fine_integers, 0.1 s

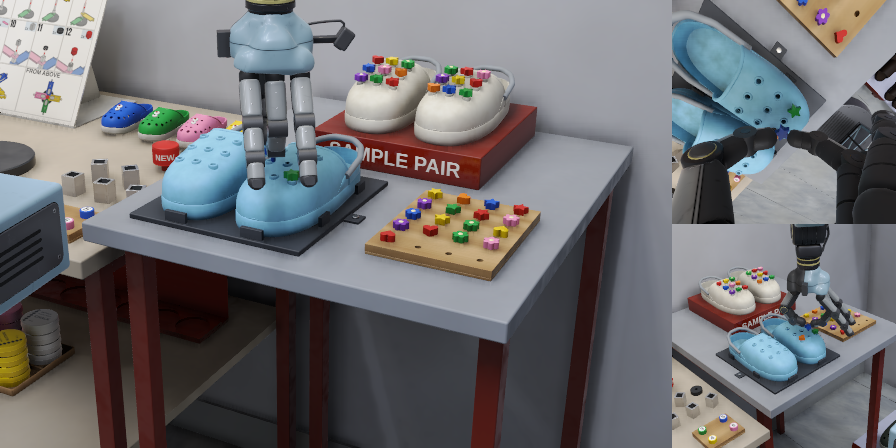R 619 -111 951, 0 0 -100, -87 -50 0, 12, tips 0 -21 158, 30 116 164, 0 14 160, -30 116 164. Camera -504 -618 1386, 86 32 -40, 36 -93 1
61920,-11138,95125,27171,-15759,92,1153,0,-2084,15816,3034,11568,16449,0,1398,16009,-3034,11568,16449

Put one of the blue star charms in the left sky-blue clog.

61890,-11034,94712,27214,-15730,87,0,0,-1798,15631,3034,11531,16472,0,1002,15801,-3034,11532,16472
